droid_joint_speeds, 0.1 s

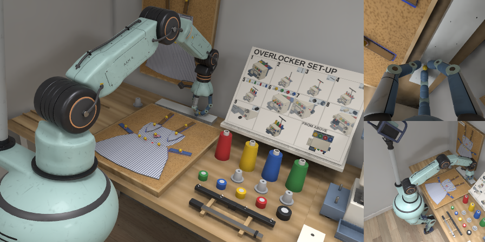R joints 6 52 63 2 56 -5, 620 -64 19, 0 1 -100, 100 -3 0, 16, tips 0 -16 147, 14 8 147, -14 8 147. Torso joints 262. Base. Camera -525 -574 668, 78 40 -49, 50 -86 9

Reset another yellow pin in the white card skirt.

[0.00, 0.01, 0.00, 0.00, -0.01, 0.00, 0.89, 0.000, 0.000, 0.000, 0.000, 0.000, 0.000, 0.000, 0.000, 0.000, 0.000, 0.000, 0.000, 0.00]
